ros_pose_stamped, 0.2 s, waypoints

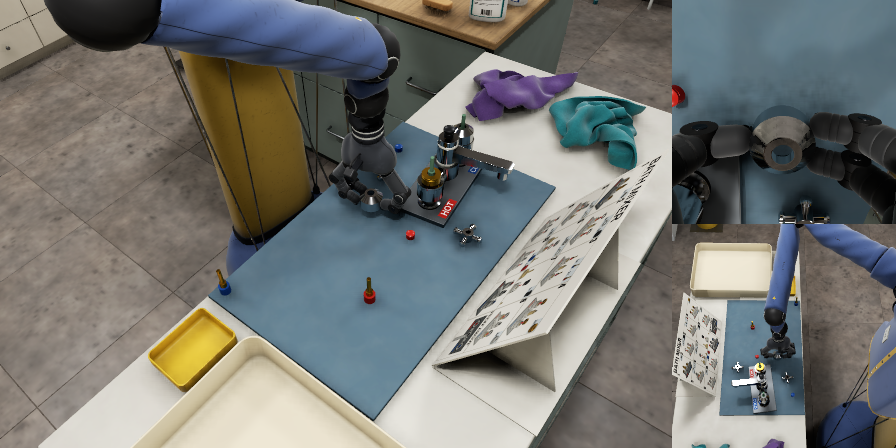R 574 -134 43, 0 0 -100, -95 -30 0, 41, tips 0 -35 159, 15 28 160, -15 28 160. Camera 1189 -670 885, -54 39 -74, 64 76 -7
pose: {position: {x: 0.5736, y: -0.1345, z: 0.0434}, orientation: {x: -0.805, y: 0.593, z: 0.000, w: 0.002}}
gripper: {position: 0.0412}
thumb: {thumb_x: 0.0000, thumb_y: -0.0354, thumb_z: 0.1593}
index: {index_x: 0.0152, index_y: 0.0282, index_z: 0.1601}
middle: {middle_x: -0.0152, middle_y: 0.0283, middle_z: 0.1600}

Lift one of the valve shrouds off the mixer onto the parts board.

pose: {position: {x: 0.5695, y: -0.1417, z: 0.0301}, orientation: {x: -0.805, y: 0.593, z: 0.000, w: 0.003}}
gripper: {position: 0.0263}
thumb: {thumb_x: 0.0000, thumb_y: -0.0322, thumb_z: 0.1580}
index: {index_x: 0.0152, index_y: 0.0259, index_z: 0.1594}
middle: {middle_x: -0.0152, middle_y: 0.0259, middle_z: 0.1593}
